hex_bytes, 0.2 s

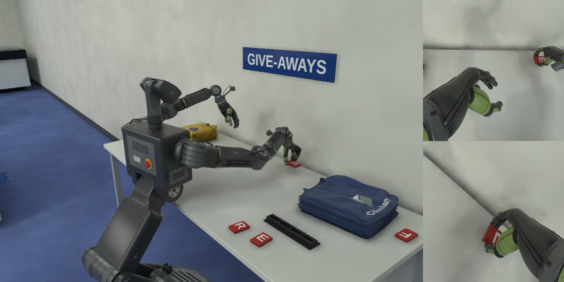R 410 773 1777, -1 100 0, 74 1 68, 45, tips 15 19 124, 23 79 125, 7 78 125, -10 42 56, -22 42 51. L 106 589 1908, 14 76 -64, -55 -47 -69, 39, tips 15 -20 124, 24 -74 125, 6 -74 125, -10 -40 66, -22 -39 59. Base. Camera 828, -1 34 94, 100 3 0

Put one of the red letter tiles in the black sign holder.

83A7C47D775D724769B02800800800800800800800800800800800800800800800800800800800800800972800800800800800800800800800800800800800800800800800800
